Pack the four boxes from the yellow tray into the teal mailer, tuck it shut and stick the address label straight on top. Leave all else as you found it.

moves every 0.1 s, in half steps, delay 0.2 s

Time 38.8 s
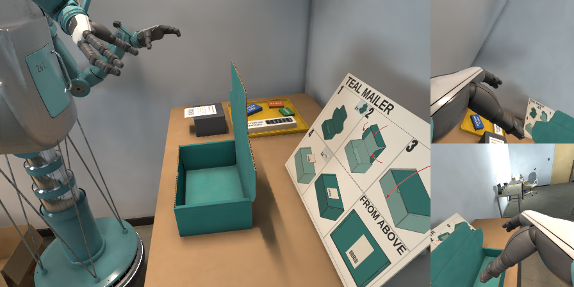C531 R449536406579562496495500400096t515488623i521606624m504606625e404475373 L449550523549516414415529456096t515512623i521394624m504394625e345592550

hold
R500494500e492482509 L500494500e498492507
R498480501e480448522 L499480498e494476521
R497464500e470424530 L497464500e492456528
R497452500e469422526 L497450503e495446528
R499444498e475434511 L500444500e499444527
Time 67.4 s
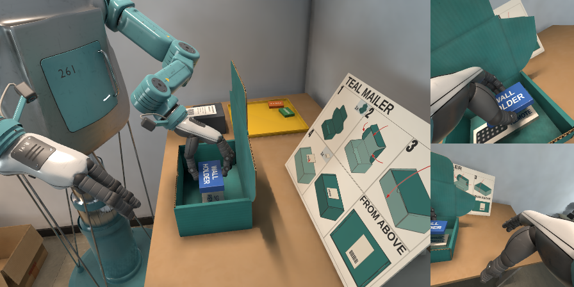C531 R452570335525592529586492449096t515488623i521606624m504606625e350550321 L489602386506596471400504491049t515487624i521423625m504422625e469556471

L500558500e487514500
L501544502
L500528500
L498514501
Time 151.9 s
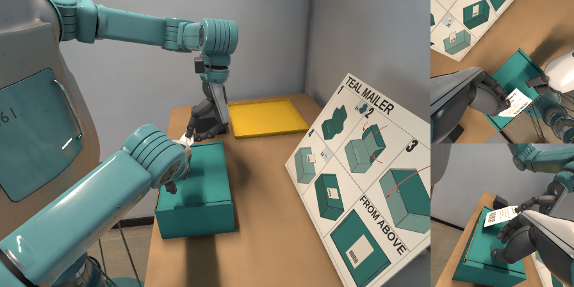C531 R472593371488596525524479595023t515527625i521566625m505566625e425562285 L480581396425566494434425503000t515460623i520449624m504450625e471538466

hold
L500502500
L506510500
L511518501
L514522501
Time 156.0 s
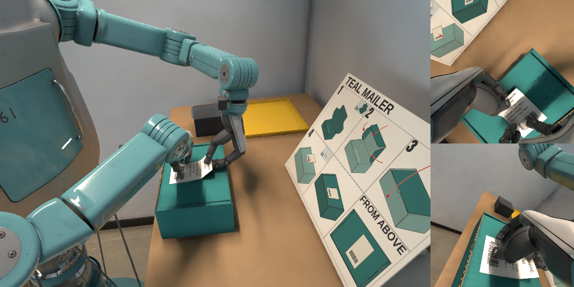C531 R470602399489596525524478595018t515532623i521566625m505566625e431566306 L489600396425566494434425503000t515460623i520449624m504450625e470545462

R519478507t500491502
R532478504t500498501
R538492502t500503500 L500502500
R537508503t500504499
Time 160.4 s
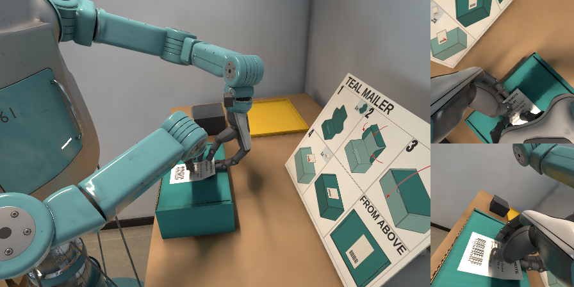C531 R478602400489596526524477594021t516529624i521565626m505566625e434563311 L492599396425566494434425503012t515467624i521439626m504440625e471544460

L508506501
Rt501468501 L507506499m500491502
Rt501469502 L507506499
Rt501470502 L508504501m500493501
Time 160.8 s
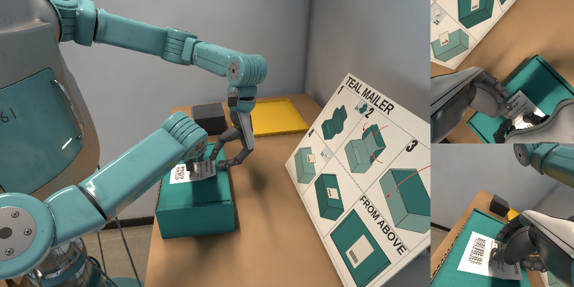C531 R478602400489596526524477594022t516528623i521565626m505566625e434563311 L494599397425566494434425503014t515467624i521439626m504437626e471544460

Rt501471502 L508504501m500494502
L507504499
Rt501472502 L507504499m500496502
L508504501m500497501
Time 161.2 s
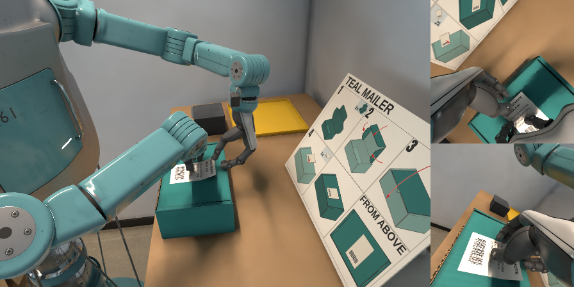C531 R478602400489596526524477594022t516528623i521565626m505566625e434563311 L495599397425566494434425503014t515467624i521439626m504436626e471544459

Rt500472502 Lm500498501
hold
Rt500472502 Lm500498501
Lm500499501
Rt500473502 L503500500t500503500i500498500m500497500
L507492499t500508500i500492500m500490500
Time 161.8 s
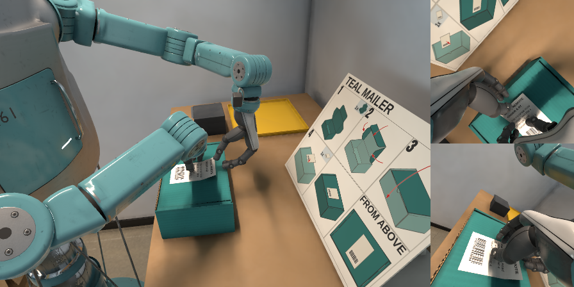C531 R478602400489596526524477594021t516529623i521565626m505566625e434563311 L496600397425566494434425503014t515467624i521439626m504437626e472544458

L511480501t500514500i500487500m500484499
Rt499473502 L516462507499500498500t500517500i500483500m500484499
R497532490 L518448521498498494500t500517500i500484500m500487499
R500520494t499473502 L510444546496498485500e488468557
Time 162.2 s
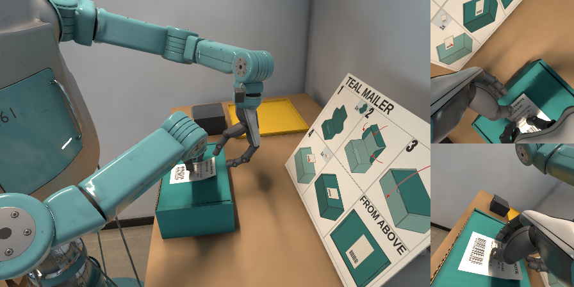C531 R478602400489596526524478594021t516529623i521565626m505566625e434563311 L498596397425566494434425503034t515476625i521429626m504425626e472543458

R506508500 L500446568493496477500m500497500e468464590
R507494502 L489454583492494472500
R507484502t497481501 L481460586492494472500
R521478500t497492500e520474502 L475470589492494472500
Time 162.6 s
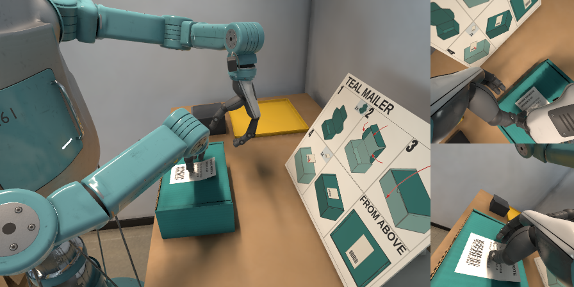C531 R479601401488596525524479595032t518518625i521565626m505566625e435562311 L500585408435575489424435504059t515490625i522416626m504416625e469537470

R539476503t499513500e529460510 L472476591491494471500
R548490504t500521499e528460521 L469480591491494471500
R545506504t501520499e520468527 L469482591491494471500
R528518500t500512499e511482519 L470484585491494474500
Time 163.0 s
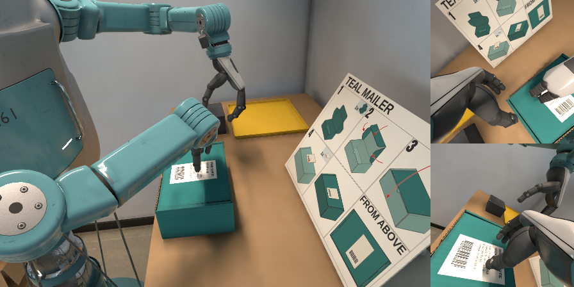C531 R485597401488596524524479595040t515511626i521565626m505566625e439557313 L495579427454587482412453504059t515490625i522416626m504416625e452529492

R510524499t500506499e502494509 L474484574492494475500
R500524497e498502501 L481488555496496483500
R497524497e497504500 L489494533497498490500
R497522497e497502497 L497498515
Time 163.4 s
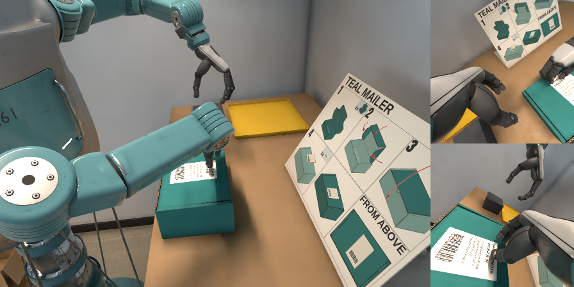C531 R490601401488596525524479595023t515527625i521565626m505566625e441553317 L490575444472593475404472502059t515490625i521416626m504416625e429514506

R496526495e499504496 L500502506
R496528495e497506497
R496528498t499497502e496506498
R496528501t499494502e496508501
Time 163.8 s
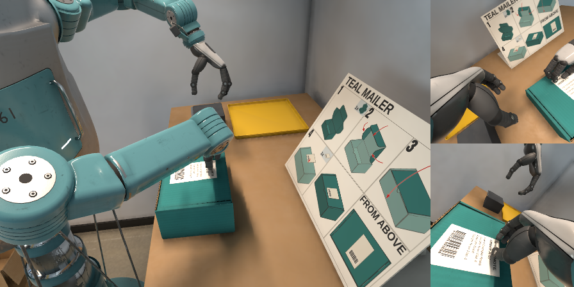C531 R489602400489596525524479595019t516531623i521565626m505566625e442552316 L489575447475593474403475502059t515490625i522416626m504416625e423509507

hold
Rt498492502
Rt498491503
Rt498490503
R496528501t498489503
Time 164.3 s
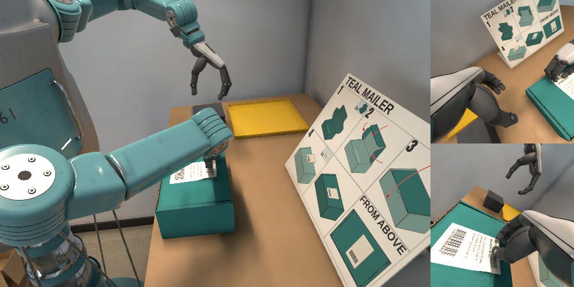C531 R490602400489596524524479595018t516532623i521565626m505566625e442551315 L489575447475593474403475502059t515490625i522416626m504416625e423509507

Rt497489503
Rt497488503
Rt497487503 L504502502
L505502503
Rt497486502 L505502503
Rt497486502
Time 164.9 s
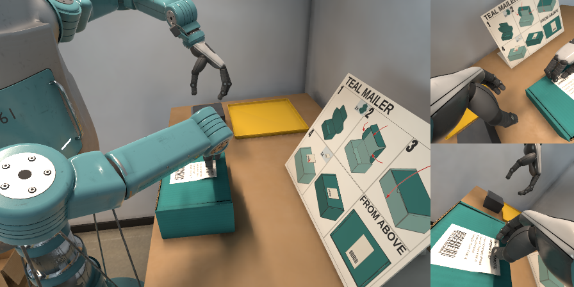C531 R489602400489596525524479595019t516531624i521565626m505566625e443551315 L489575447475593474403475502059t515490625i522416626m504416625e423509508

Rt497485502
Rt497485502
R497526500t497484501
R500514503
R500502503t498484501e504490499
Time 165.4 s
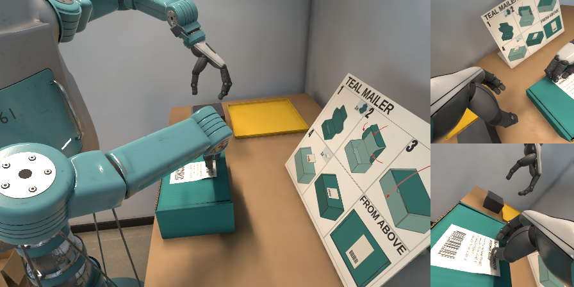C531 R489601401489596525524479595020t515530624i521565626m505566625e443551315 L489575447475593474403475502059t515490625i521416626m504416625e423509507

R497490500e508482491
R479482497
R449478498t500501500
R426486497t502510499
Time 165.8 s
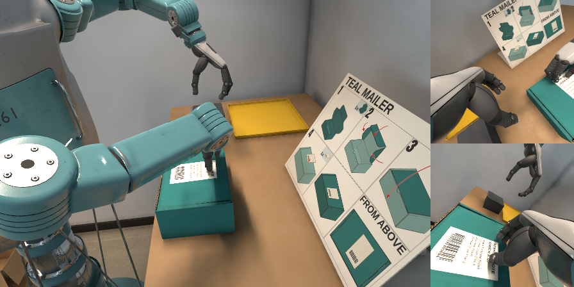C531 R489600401488596524524479595034t513516625i521565626m505566625e444548315 L489575448475593474403475502059t515490625i521416626m504416625e423509508

R418502496t502512499
R434516496t502509499
R462524498
R486526499
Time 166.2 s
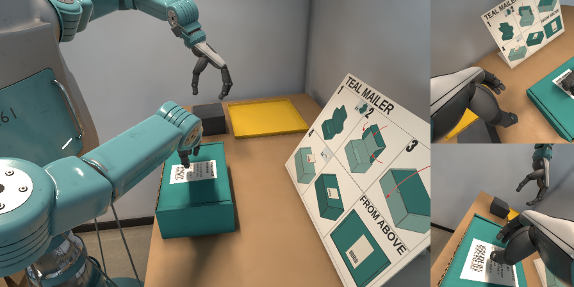C531 R474598401489596524524479595026t514524625i521565626m505566625e442548304 L489575447475593474403475502059t515490625i521416626m504416625e423509507

R495526497t500501500
R495522494t500501500
R495526494
R496526495
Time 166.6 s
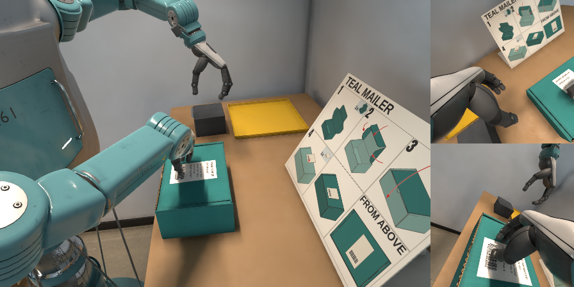C531 R471602400488596525524478595022t515529624i521565626m505566625e440551302 L489575447475593474403475502059t515490625i522416626m504416625e423509507

Rt500496502
Rt500494502
R497524503t500492503
Rt499491503
Rt499490503
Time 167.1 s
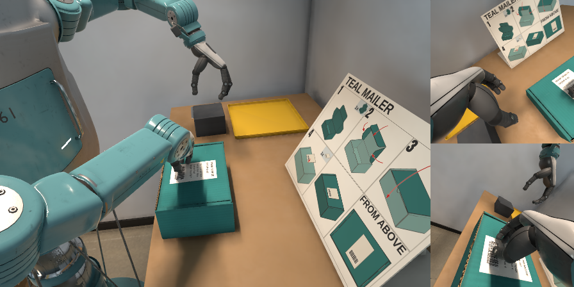C531 R470602399489596525524479595018t516533623i521565626m505566625e440551301 L489575447475593474403475502059t515490625i521416626m504416625e423509507

Rt499489502
R497520503t499483502i500506500m500505500
R498508504t499475501i500511500m500511500
R498496504t500467500i500516500m500515500
R498486501t501460498i500517500m500517500
R499470496t501464495i500514499m500514500
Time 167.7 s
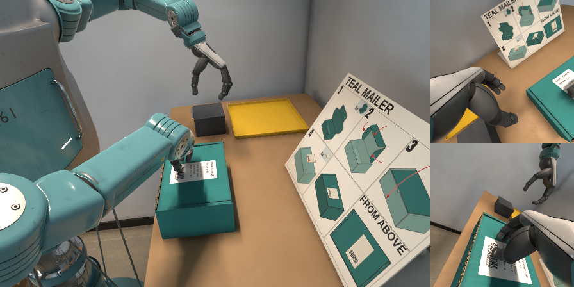C531 R470602400488596524524479595027t515528624i521570626m505571625e440551302 L489575448475593474403475502059t515490625i522416626m504416625e423509508

R502448493503502500500t500485497
R502440475501508502500t500507501
R498450444503518503500t499516503i500501500
R496464417504524505500t499514502
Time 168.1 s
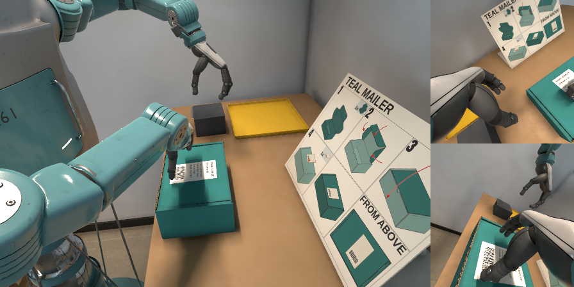C531 R470595399488596525525479594086t516487621i521588625m504588625e441548300 L489575447475593474403475502059t515490625i522416626m504416625e423509507

R495474405502528506500
R496480402502530506500
R494484403504530507500
R494484403504530507500e442484418
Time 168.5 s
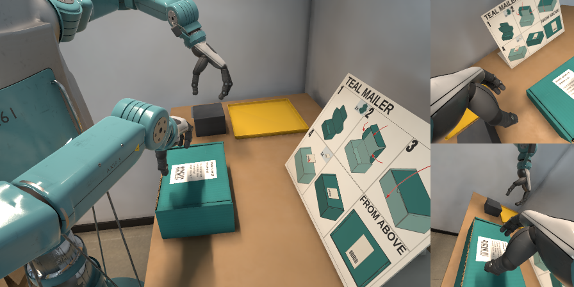C531 R470587384490595528541478589071t515503624i521589625m504590625e436544283 L489575447475593474403475502059t515490625i521416626m504416625e423509507

R496482402502530506500
R496482402502530506500
R494484403502530506500
R494484406502528506500
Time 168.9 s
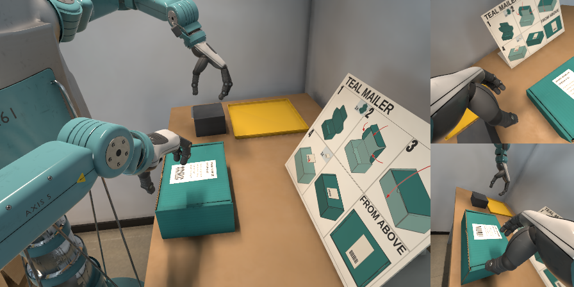C531 R469582363493594533561478576070t515504624i521589625m504590625e423541265 L489575447475593474403475502059t515490625i521416626m504416625e423509507

R495484410502526506500
R495488429502520506500
R497492453501514504500
R499496474500508503500
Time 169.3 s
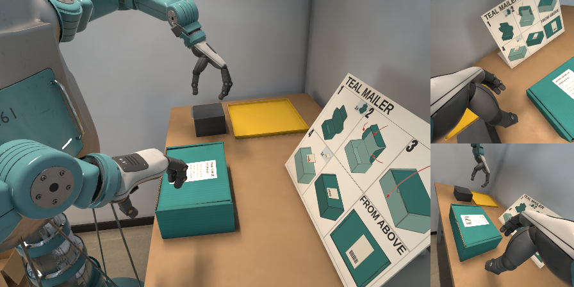C531 R467579342497593536577479561070t515504624i521589625m504590625e407537252 L489575447475593474403475502059t515490625i521416626m504416625e423509507

hold
hold
hold
hold
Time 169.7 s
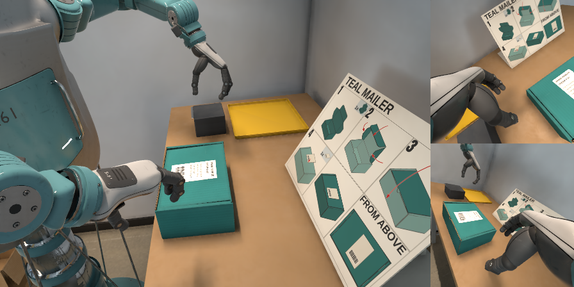C531 R467578336498593537581480555070t515504624i521589625m504590625e402535249 L489575447475593474403475502059t515490625i522416626m504416625e423509507

hold
hold
hold
hold
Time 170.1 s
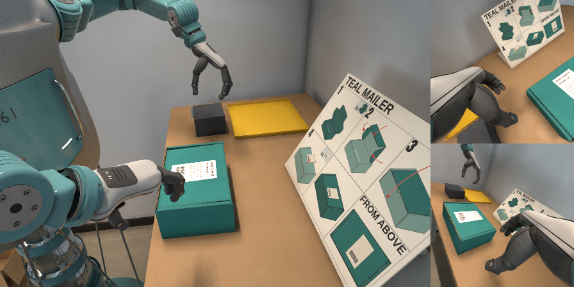C531 R467578336497593537581481555070t515504624i521589625m504590625e402535249 L489575447475593474403475502059t515490625i522416626m504416625e423509507

hold
hold
hold
hold
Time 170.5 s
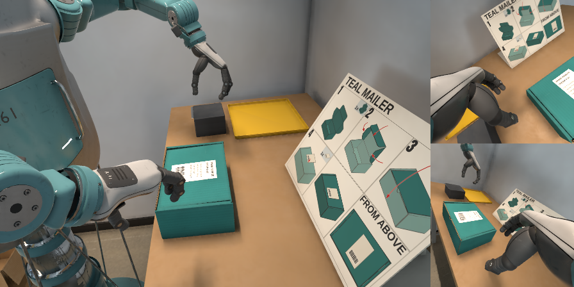C531 R467578336497593537581481555070t515504624i521589625m504590625e402535249 L489575447475593474403475502059t515490625i522416626m504416625e423509507

done
